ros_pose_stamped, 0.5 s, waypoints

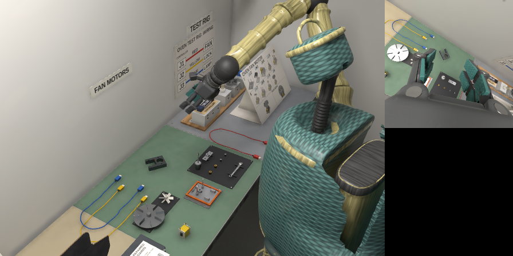R 557 61 406, 59 20 -78, 45 -88 12, 66. Base. Camera -414 1018 1276, 57 -57 -59, -70 -71 1
pose: {position: {x: 0.5573, y: 0.0613, z: 0.4064}, orientation: {x: -0.913, y: -0.239, z: -0.330, w: 0.022}}
gripper: {position: 0.0657}
base: {forward: 0.0000, left: 0.0000, turn_left: 0.000}

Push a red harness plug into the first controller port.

pose: {position: {x: 0.5798, y: 0.0179, z: 0.3192}, orientation: {x: -0.823, y: -0.504, z: -0.256, w: -0.043}}
gripper: {position: 0.0345}
